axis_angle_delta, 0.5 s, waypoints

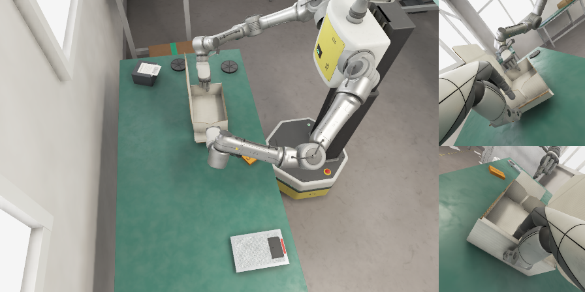R 658 -133 50, 2 10 -99, 6 99 10, 0, tips 16 38 134, 19 58 133, 7 50 66, -11 46 60. L 670 254 133, 0 -39 -92, 0 92 -39, 11, tips 15 -31 134, 17 -70 135, 7 -47 80, -11 -43 71. Base. Camera 789 1030 1296, -9 -53 -84, -99 16 1

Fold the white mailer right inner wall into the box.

right position: -0.1 0.0 -0.7; rotation: -0.66 0.67 -0.33 0.9; thumb: 0.3 2.2 -0.8; index: 0.2 -1.5 -0.6; middle: 0.0 -0.2 0.2; ring: 0.0 0.0 0.0
left position: 0.2 3.5 -5.4; rotation: -1.00 0.06 0.00 6.9; gripper: 1.0; thumb: 0.0 0.0 0.0; index: 0.0 0.0 0.0; middle: 0.0 0.0 0.0; ring: 0.0 0.0 0.0
base: 0.0 0.0 0.0
